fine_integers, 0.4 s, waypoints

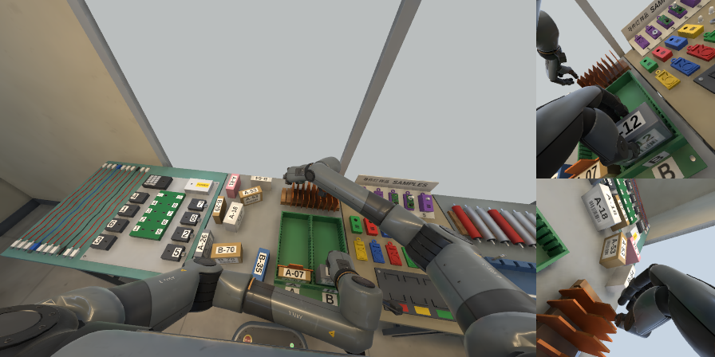R 692 -64 133, 50 -3 -87, 6 100 0, 13, tips 17 32 123, 25 61 125, 6 62 124, -13 40 66. L 320 -199 116, 0 0 -100, -100 6 0, 37, tips 17 -20 124, 26 -73 124, 6 -73 124, -14 -43 56. Base. Camera 130 6 743, 68 6 -73, 9 -100 0
69206,-6444,13347,767,26202,-256,1297,1697,3204,12338,2481,6149,12481,560,6155,12409,-1312,4039,6645,31980,-19875,11635,21487,-22902,40,3676,1701,-1969,12360,2592,-7312,12437,560,-7279,12428,-1358,-4302,5626,0,0,0

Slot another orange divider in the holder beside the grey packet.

69129,-6121,11095,754,26198,-262,1298,1708,3182,12334,2528,6191,12487,560,6157,12406,-1329,4036,6599,31618,-19794,7810,21378,-22862,56,2217,1815,-3275,12151,2502,-6716,12339,560,-6586,12229,-1342,-4258,5664,2,0,0
